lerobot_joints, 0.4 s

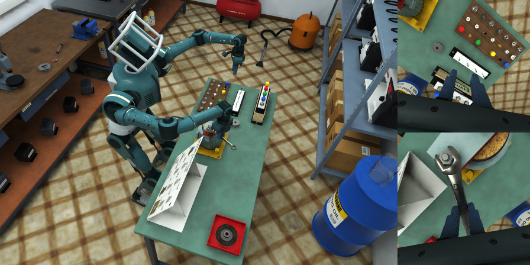R joints 104 17 -103 73 -75 85 -95, 538 -67 999, 0 1 -100, 51 86 1, 17. L joints 105 58 -84 81 -85 110 -132, 490 382 1098, -1 0 -100, -39 92 1, 27. Torso joints 384. Base. Camera 690 -1042 2150, -18 63 -76, 95 32 4
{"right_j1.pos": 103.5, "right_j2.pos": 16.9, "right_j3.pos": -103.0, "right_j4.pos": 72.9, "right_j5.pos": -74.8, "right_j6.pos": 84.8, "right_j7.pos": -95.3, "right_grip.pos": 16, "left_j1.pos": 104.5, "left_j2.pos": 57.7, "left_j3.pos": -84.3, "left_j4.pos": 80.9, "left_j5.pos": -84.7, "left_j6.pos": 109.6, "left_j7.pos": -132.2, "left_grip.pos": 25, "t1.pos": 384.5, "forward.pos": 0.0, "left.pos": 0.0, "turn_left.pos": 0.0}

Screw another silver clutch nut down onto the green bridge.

{"right_j1.pos": 105.2, "right_j2.pos": 21.9, "right_j3.pos": -104.3, "right_j4.pos": 80.2, "right_j5.pos": -74.6, "right_j6.pos": 84.1, "right_j7.pos": -77.3, "right_grip.pos": 0, "left_j1.pos": 104.6, "left_j2.pos": 57.8, "left_j3.pos": -84.2, "left_j4.pos": 81.3, "left_j5.pos": -84.7, "left_j6.pos": 109.7, "left_j7.pos": -132.0, "left_grip.pos": 25, "t1.pos": 384.5, "forward.pos": -0.1, "left.pos": -0.1, "turn_left.pos": 0.0}
